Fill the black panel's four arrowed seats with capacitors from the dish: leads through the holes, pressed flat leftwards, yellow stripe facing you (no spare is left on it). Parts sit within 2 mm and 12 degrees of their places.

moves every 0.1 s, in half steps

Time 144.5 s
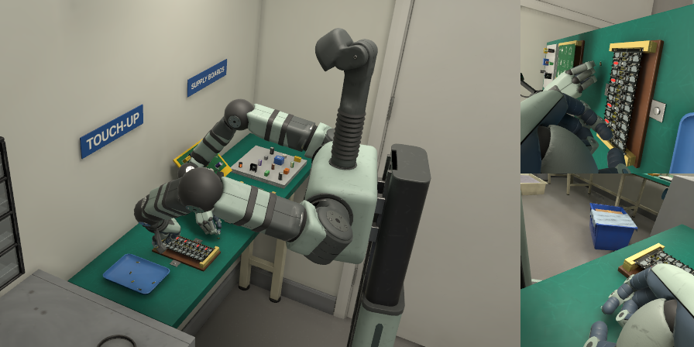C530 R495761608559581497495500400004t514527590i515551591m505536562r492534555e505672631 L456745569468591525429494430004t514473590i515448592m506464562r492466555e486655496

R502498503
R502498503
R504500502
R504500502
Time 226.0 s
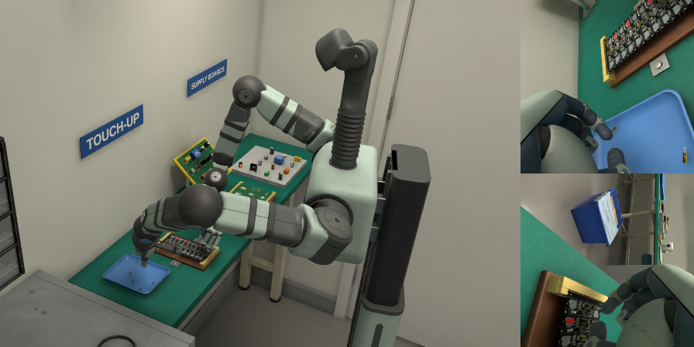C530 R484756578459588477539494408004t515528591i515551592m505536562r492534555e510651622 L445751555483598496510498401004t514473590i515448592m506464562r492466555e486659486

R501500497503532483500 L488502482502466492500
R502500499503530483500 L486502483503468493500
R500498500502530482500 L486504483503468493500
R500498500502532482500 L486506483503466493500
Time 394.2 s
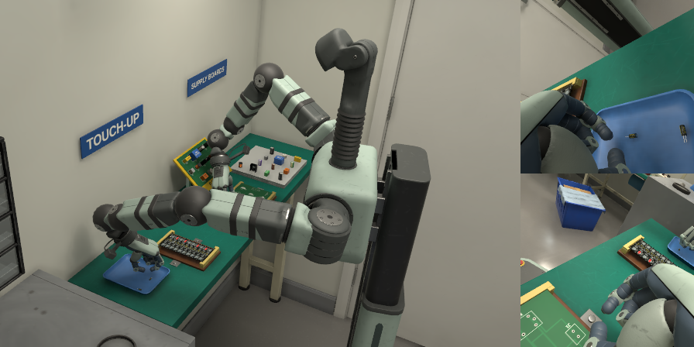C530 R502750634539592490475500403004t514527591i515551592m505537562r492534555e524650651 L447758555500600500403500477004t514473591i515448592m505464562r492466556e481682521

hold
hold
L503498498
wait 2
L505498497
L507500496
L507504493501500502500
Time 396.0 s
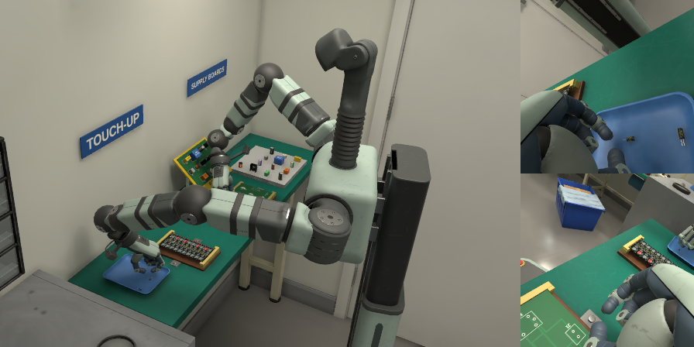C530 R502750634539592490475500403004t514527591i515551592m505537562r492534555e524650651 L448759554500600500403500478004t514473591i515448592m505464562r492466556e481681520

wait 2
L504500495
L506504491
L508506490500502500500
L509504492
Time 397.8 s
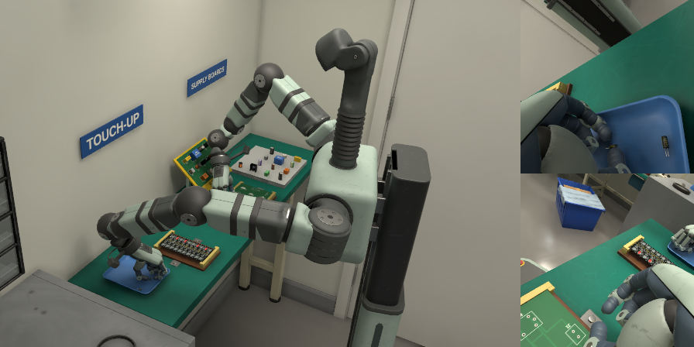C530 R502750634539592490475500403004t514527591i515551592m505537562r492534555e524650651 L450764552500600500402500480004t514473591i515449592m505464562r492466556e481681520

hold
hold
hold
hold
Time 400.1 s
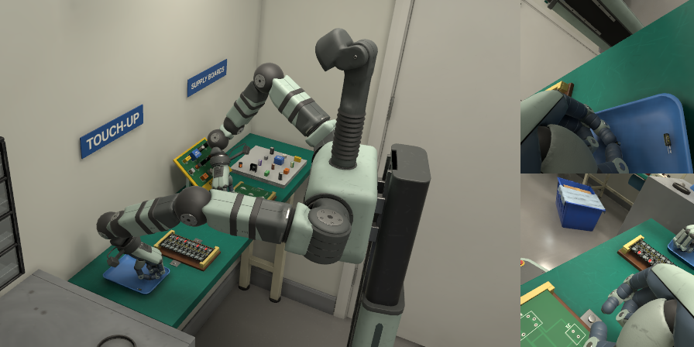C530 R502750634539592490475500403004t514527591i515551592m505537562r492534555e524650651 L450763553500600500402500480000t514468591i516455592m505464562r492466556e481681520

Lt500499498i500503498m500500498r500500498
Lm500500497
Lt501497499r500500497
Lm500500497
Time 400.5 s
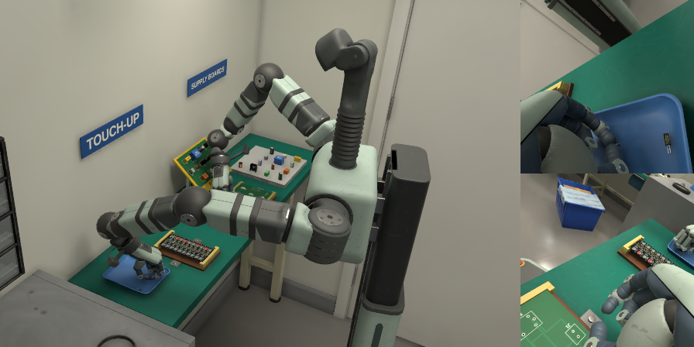C530 R502750634539592490475500403004t514527591i515551592m505537562r492534555e524650651 L450763553500600500402500480000t514468590i516456592m505464559r492466553e481681520

Lr500500498
L503494498m500500498r500500498
L503490498r500499498
L503484498
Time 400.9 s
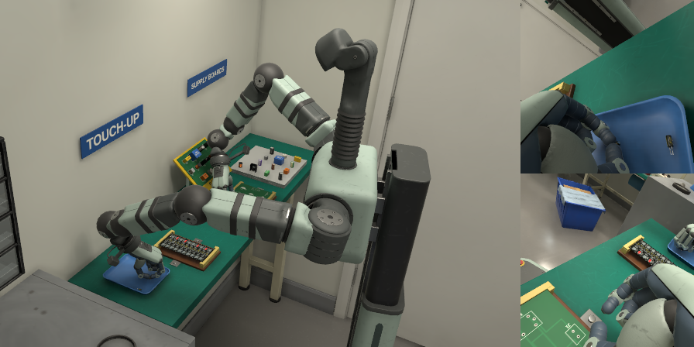C530 R502750634539592490475500403004t514527591i515551592m505537562r492534555e524650651 L450762553500600500402500480000t515468591i516456592m505464557r492466551e481681520

L503482498
L503486498
hold
hold
hold
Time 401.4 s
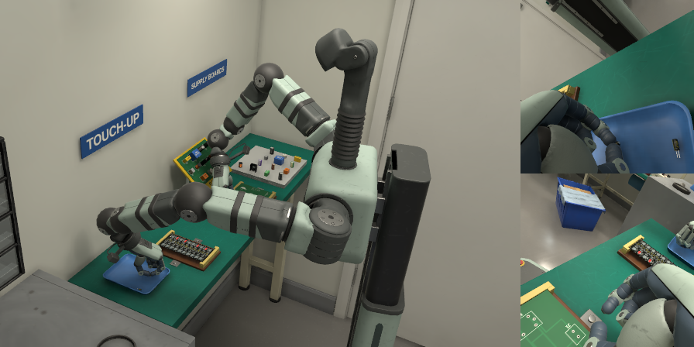C530 R502750634539592490475500403004t514527591i515551592m505537562r492534555e524650651 L450760553500600500402500480000t515468591i516456592m505464557r492465550e481678519

L503488505500492500500
L507478514500484500500
L512476521500474500500
L515480526500468500500
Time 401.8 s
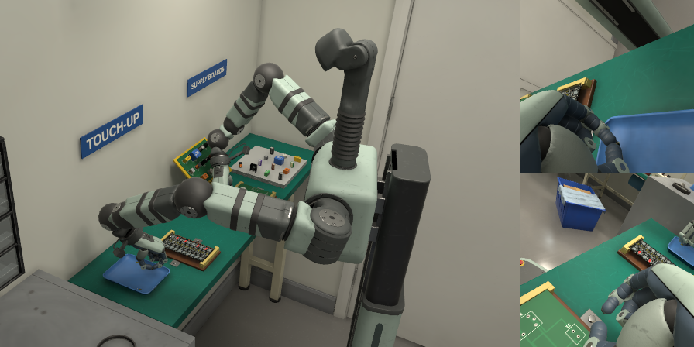C530 R502750634539592490475500403004t514527591i515551592m505537562r492534555e524650651 L451757556500600500405500469000t515468591i516456592m505464557r492465550e481675518

L514482529500464500500
L514482532500462500500
L513482530500464500500
L513482530501464502500
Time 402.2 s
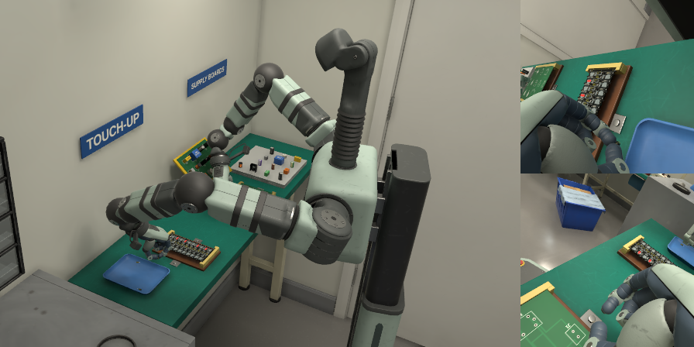C530 R502750634539592490475500403004t514527591i515551592m505537562r492534555e524650651 L454753564500600500419500441000t515468591i516456592m505464557r492465550e482669514

L516482531500464500500
L516482531500464500500
L514482532501464502500
L513484530500464500500
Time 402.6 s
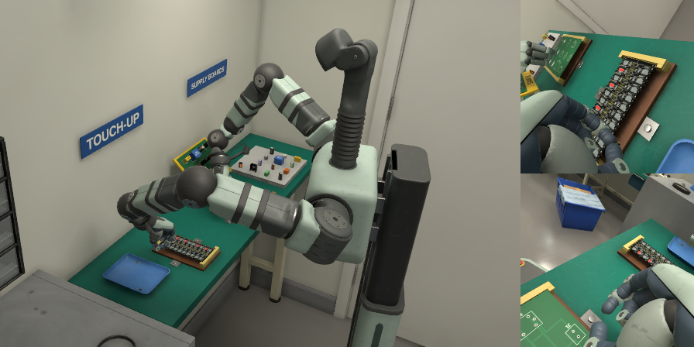C530 R502750634539592490475500403004t514527591i515551592m505537562r492534555e524650651 L457749571500600500438499422000t515468591i516456592m505464557r492465550e483663511

L514488532502462499500
L516494531503462501500
L514496529501464502500
L513498530500464500500e499500496
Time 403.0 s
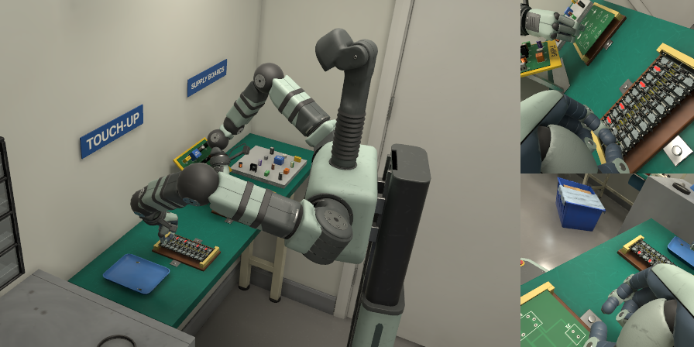C530 R502750634539592490475500403004t514527591i515551592m505537562r492534555e524650651 L459748578500600500463500407000t515468591i516456592m505464557r492465550e484660509

L514498532500464500500e499502498
L513500530500464500500e501498502
L514498532500464500500e502498506
L516498531500464500500
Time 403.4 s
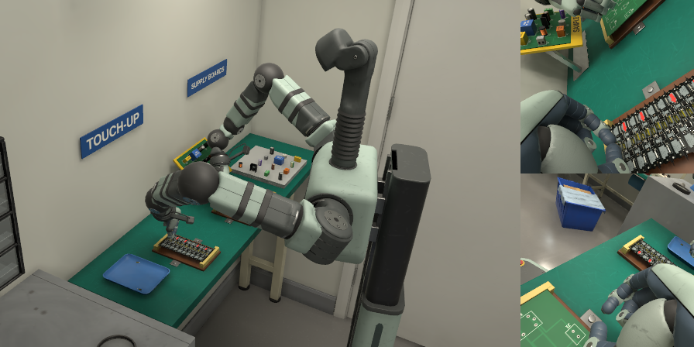C530 R502750634539592490475500403004t514527591i515551592m505537562r492534555e524650651 L462748585501600500489500401000t515468591i516456592m505464557r492465550e484659509

L516498531501464502500
L513498530501464502500
L514502532498464501500
L514506532498464501500
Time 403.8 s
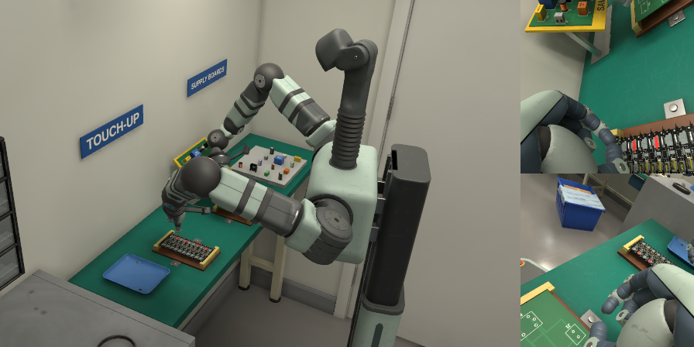C530 R502750634539592490475500403004t514527591i515551592m505537562r492534555e524650651 L465748592500600500517500401000t515468591i516456592m505464557r492465550e485658512

L514510532500464500500
L513512530501464502500
L514516529501464502500
L516518531500464500500
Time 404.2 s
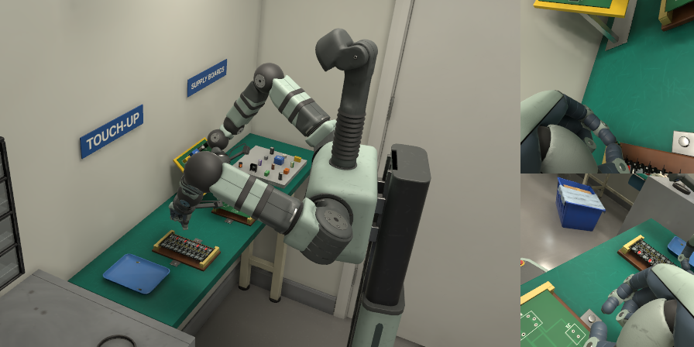C530 R502750634539592490475500403004t514527591i515551592m505537562r492534555e524650651 L467752600500600500543500410000t515468591i516456592m505464557r492465550e486659520

L514518532500462500500
L514516532500462500500
L514518532500464500500
L513520530500464500500e515530555
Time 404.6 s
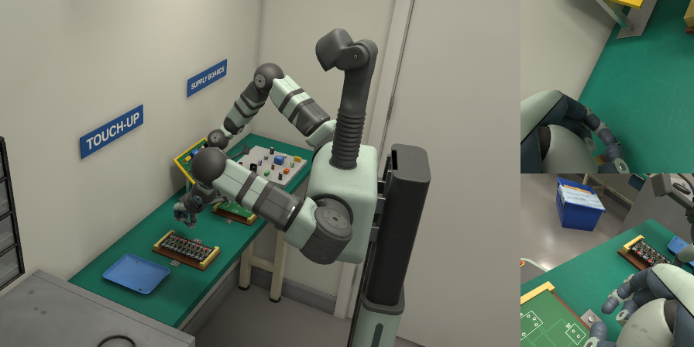C530 R502750634539592490475500403004t514527591i515551592m505537562r492534555e524650651 L470755606501600500563499423000t515468591i516456592m505464557r492465550e489663532

L512518528501462502500e516536557
L513518527501464502500e519534554
L512522521498474501500e516540545
L510526515498484501500e506548527
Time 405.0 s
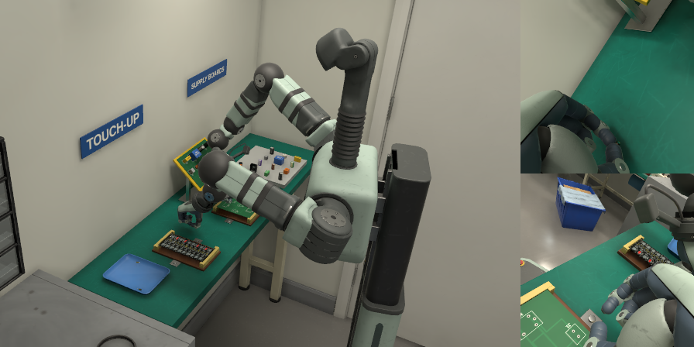C530 R502750634539592490475500403004t514527591i515551592m505537562r492534555e524650651 L472761613500600499581499442000t515468591i516456592m505464557r492465550e492670542

L507520510500492500500e499540510
L506512506e499526506
L506508506e501520504
L508506504e499520503
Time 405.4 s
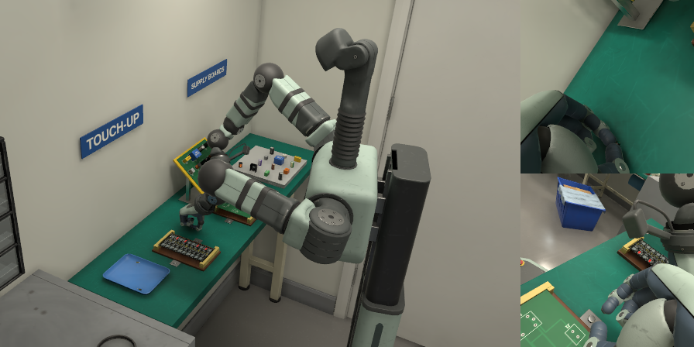C530 R502750634539592490475500403004t514527591i515551592m505537562r492534555e524650651 L473764615500600500583499444000t515468591i516456592m505464557r492465550e492676544

hold
L503500501
hold
hold
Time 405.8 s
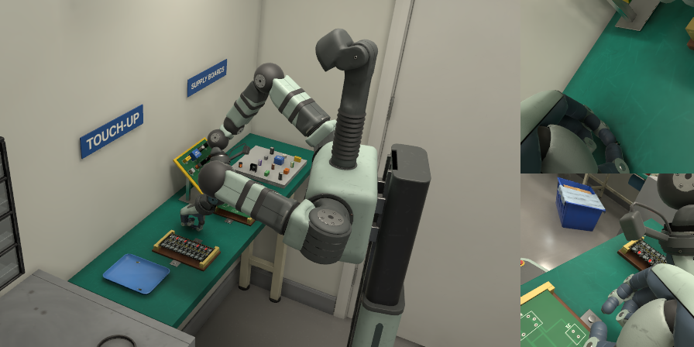C530 R502750634539592490475500403004t514527591i515551592m505537562r492534555e524650651 L474764615500600500583499444000t515468591i516456592m505464557r492465550e492678544

hold
Lt499498499i500501499
Lt499500500i500501500
Lt500501500i500499500
hold
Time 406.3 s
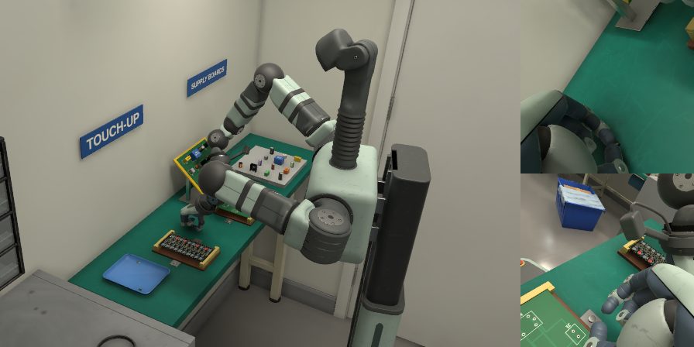C530 R502750634539592490475500403004t514527591i515551592m505537562r492534555e524650651 L474764615500600500583499444000t514468591i516456592m505464557r492465550e492678544

Lt501502500i500498500
Lt500504500i499494500m500500502r500501502
Lt500504500i499494500m500501503r500501504
Lt500502500
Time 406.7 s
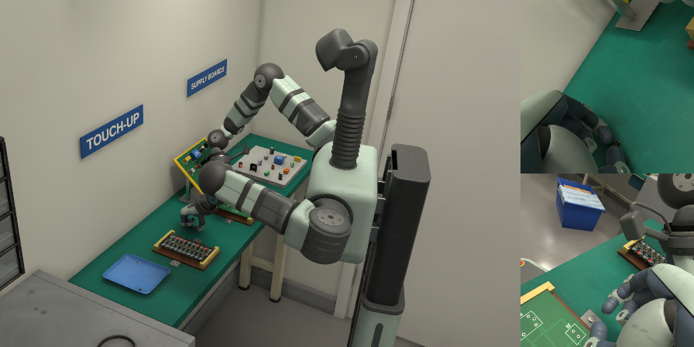C530 R502750634539592490475500403004t514527591i515551592m505537562r492534555e524650651 L474764615500600500583500444002t514472591i515451592m505464559r492466552e492678544

Lt500501500m500500502r500500503
Li500499500m500500502
hold
Lm500499501
L502492496m500499501
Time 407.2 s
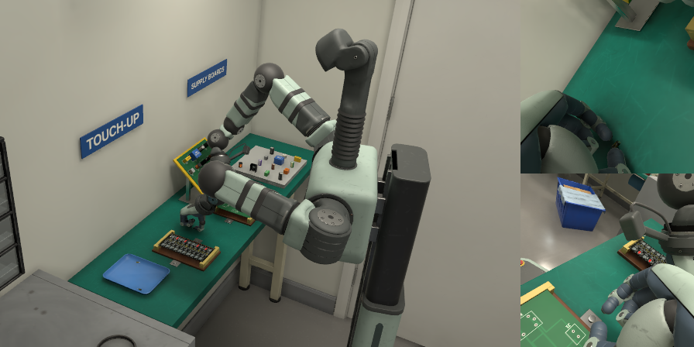C530 R502750634539592490475500403004t514527591i515551592m505537562r492534555e524650651 L474764615500600500583499444004t514473591i515448592m505464562r492466555e492678544

L502484496
L501476497
L502468499
L499466496500502500500
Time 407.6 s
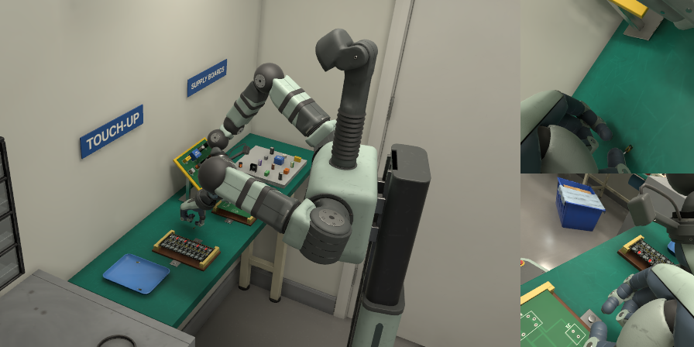C530 R502750634539592490475500403004t514527591i515551592m505537562r492534555e524650651 L474759615500600500582500443005t514473591i515448592m505464562r492466555e492674544

L495472489498506501500
R498500497500508500500 L488478482497516502500
R492502491499524498500 L482482476495526503500
R488504489498534497500 L478486471493532504500
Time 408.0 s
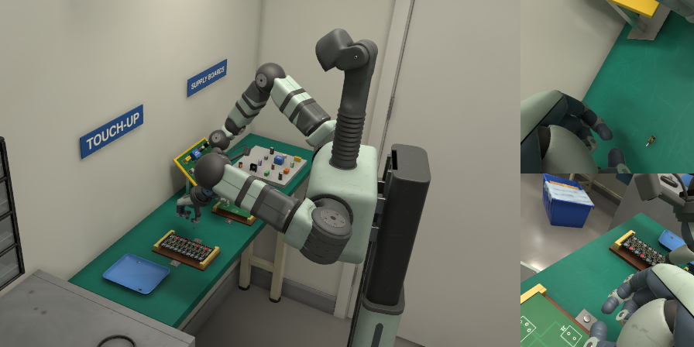C530 R500751633538591485464499407004t514527591i515551592m505537562r492534555e525651652 L470755611498600497574499432005t514473591i515448592m505464562r492466555e490669539

R485504488498538497500 L477490469494534506500
R485504488498538497500 L477490469494534506500
R485504488498538497500 L476490468494534506500
R488504489498538497500 L476490468494534506500
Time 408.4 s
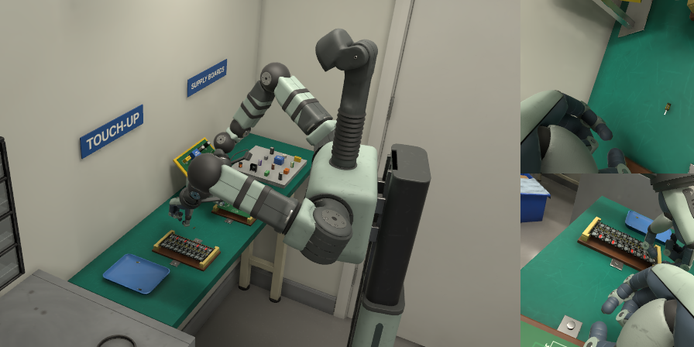C530 R497752631535590472439499420004t514527591i515551592m505537562r492534555e529652657 L465753605492599493554499416005t514473591i515448592m505464562r492466555e487665530

R488504489499538498500 L476492468494534506500
R488504489499538498500 L476490468494534506500e489494462
R485502488498538497500 L478490467496534508500e490496463
R485504488496538498500 L478492467496534508500e491498465
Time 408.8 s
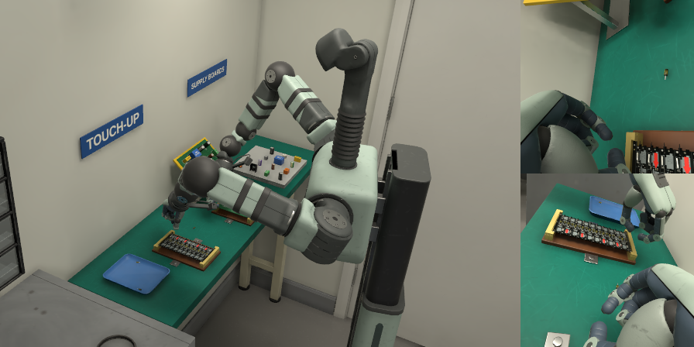C530 R493753629528588462419500441004t514527591i515551592m505537562r492534555e533652660 L459751598484598492531498405005t514473591i515448592m505464562r492466555e485663522

R488504489497536499500 L475492466497534509500e493496468
R488504489497536499500 L476490468498534508500
R487504487496538498500 L478490467498534508500
R487504487496538498500 L475490466498534508500
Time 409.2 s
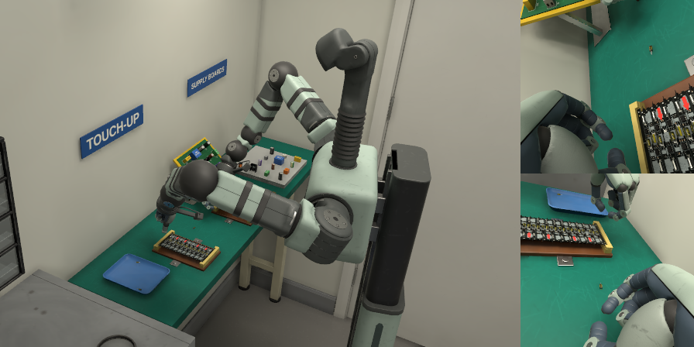C530 R489754626517587453406500466004t514527591i515551592m505537562r492534555e536652662 L453749591476597496505497400005t514473591i515448592m505464562r492466555e484661514

R488504489497538499500 L476490468498534508500
R488504489497536499500 L476492468498534508500
R487504487496536501500 L477492465499534510500
R488504486496538501500 L477490465501534509500
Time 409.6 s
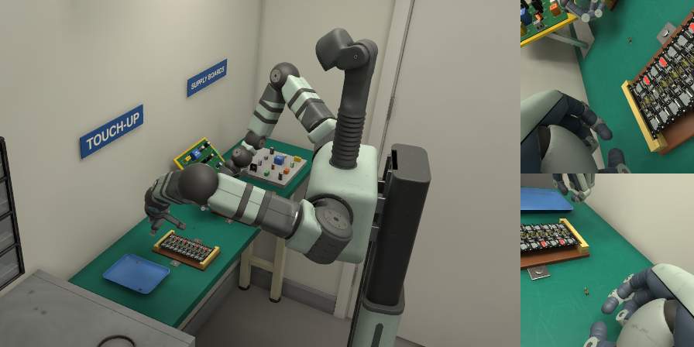C530 R486755624503585447400500493004t514527591i515551592m505537562r492534555e537654664 L447747585469595502480495402005t514473591i515448592m505464562r492466555e484660509

R488504486496538501500 L475490466501534509500
R488504486497538502500 L475492466501534509500
R488504489498538501500 L477492465503534508500
R488504489497536499500 L477490465503534508500
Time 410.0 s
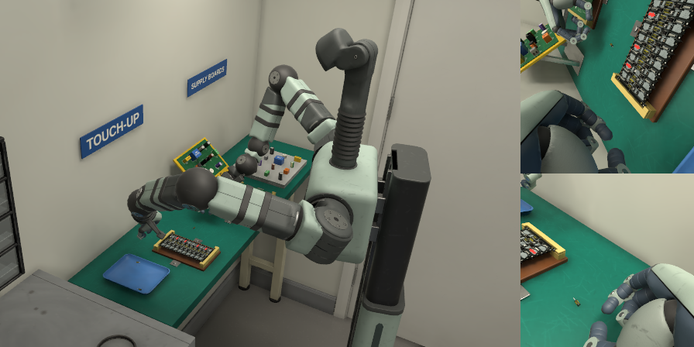C530 R482756621488584447402500522004t514527591i515551592m505537562r492534555e536656665 L442745578465593512456495411005t514473591i515448592m505464562r492466555e483661505

R488504486496536501500 L477492465503534508500
R488506486497538502500 L482494473503526508500
R488506486498538504500 L491496487
R489508488497534502500
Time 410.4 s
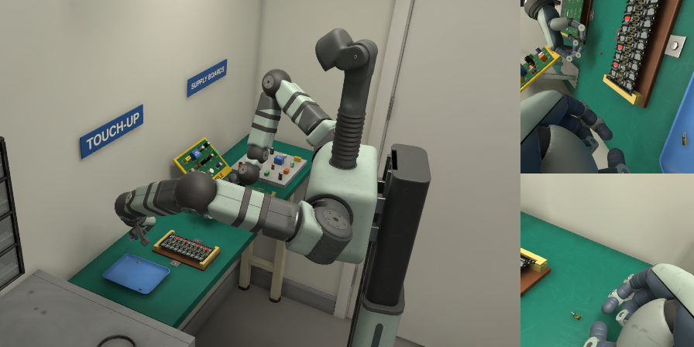C530 R479758619472582450412500548004t514527591i515551592m505537562r492534555e531659663 L438744574463591519443494418005t514473591i515448592m505464562r492466555e483662503

R492512491498526501500
R496512493498516501500 L503498498500500500500
R499506496
hold
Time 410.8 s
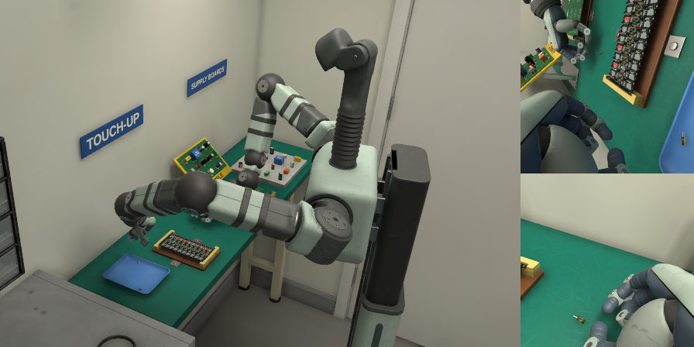C530 R478760618467581452418500557004t514527591i515551592m505537562r492534555e527662660 L438744574463591519443494418005t514473591i515448592m505464562r492466555e483662503

L503498501
hold
L502500499
hold
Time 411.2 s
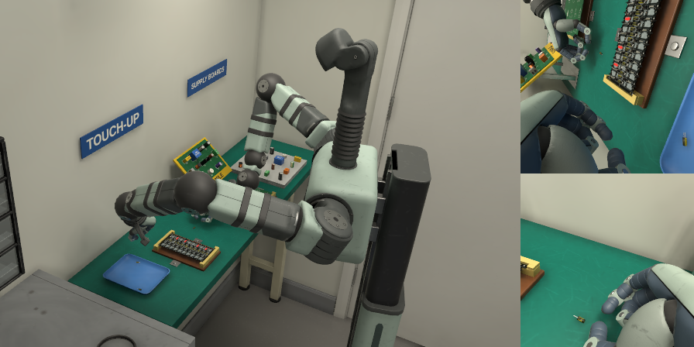C530 R478760618467581452417500556004t514527591i515551592m505537562r492534555e527662660 L438744574463591519443494418005t514473591i515448592m505464562r492466555e483662503

R502500499 L502500499
R503500501 L500500500
hold
hold
hold
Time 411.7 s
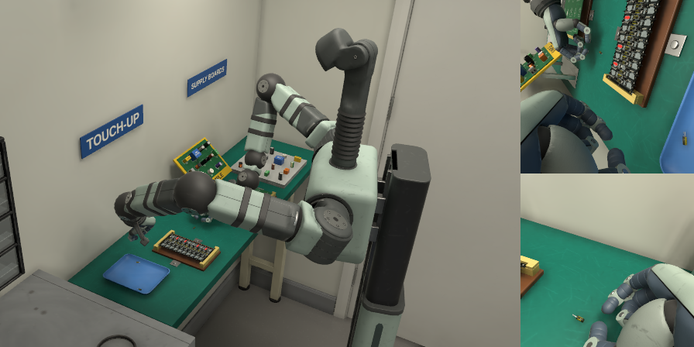C530 R478760618467581452417500556004t514527591i515551592m505537562r492534555e527662660 L438745574463591519443494418005t514473591i515448592m505464562r492466555e483662503

R501500497
R498500494500502500500
R496502491
R494504492501502502500
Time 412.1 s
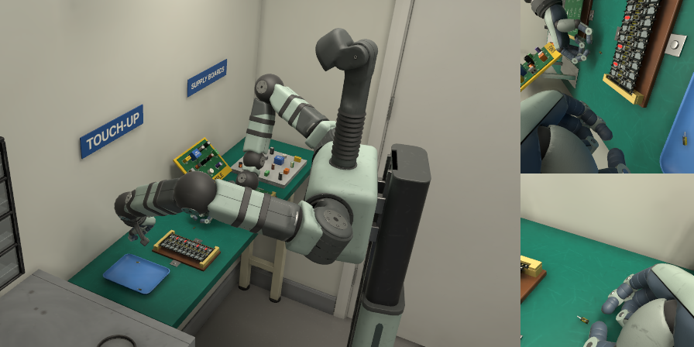C530 R477760617467581452418500557004t514527591i515551592m505537562r492534555e526662659 L438745574463591519443494418005t514473591i515448592m505464562r492466555e483662503

R494504492
R496502491500502500500
R497502492
R496502493500502500500
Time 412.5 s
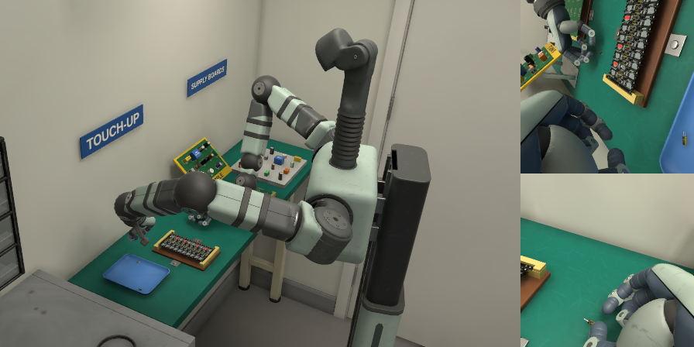C530 R476761616466581452419500558004t514527591i515551592m505537562r492534555e524663657 L438745574463591519443494418005t514473591i515448592m505464562r492466555e483662503

R494504492
R496502491500502500500
R497502492
R497504492500502500500
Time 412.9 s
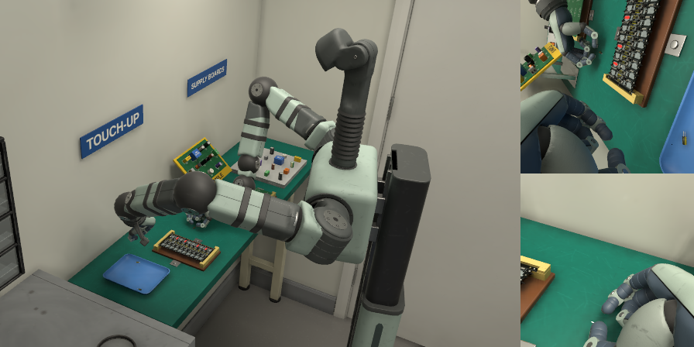C530 R474762614465581453420500559004t514527591i515551592m505537562r492534555e522663656 L438745574463591519443494418005t514473591i515448592m505464562r492466555e483662503

R498506494
R501508497
R502506499
R502504499
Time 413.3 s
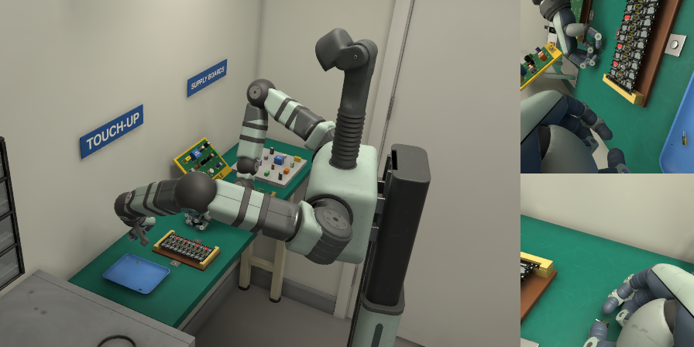C530 R474764613465581453420500560004t514527591i515551592m505537562r492534555e520665655 L438745574463591519443494418005t514473591i515448592m505464562r492466555e483662503

R502504499
R502504499
R502504499
R502504499
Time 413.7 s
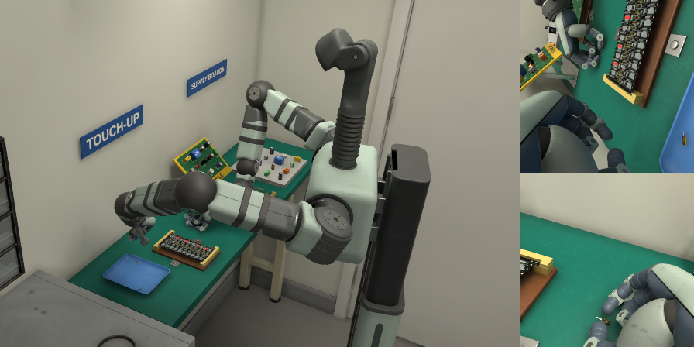C530 R474765613465581453420500560004t514527591i515551592m505537562r492534555e520666655 L438745574463591519443494418005t514473591i515448592m505464562r492466555e483662503

R502498499
hold
hold
hold
hold
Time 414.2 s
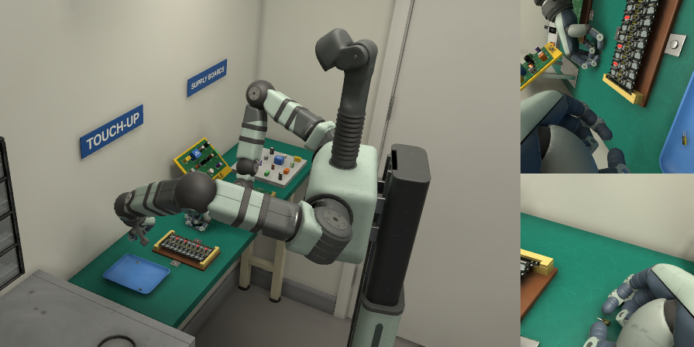C530 R474765613465581453420500560004t514527591i515551592m505537562r492534555e520666655 L438745574463591519443494418005t514473591i515448592m505464562r492466555e483662503

hold
R506498498
R508498497
R507498496
R507498496
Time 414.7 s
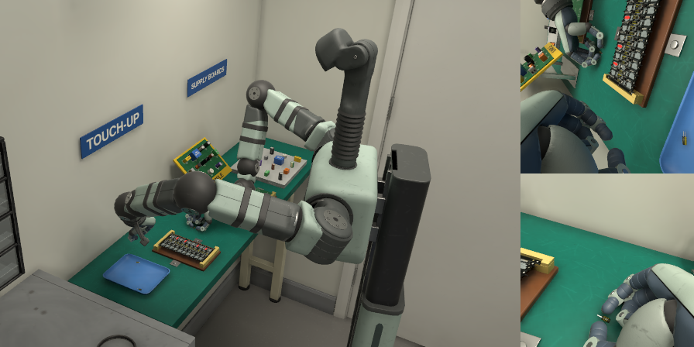C530 R474764613465581453420500560004t514527591i515551592m505537562r492534555e520666655 L438745574463591519443494418005t514473591i515448592m505464562r492466555e483662503

R507498496
R505498497
hold
hold
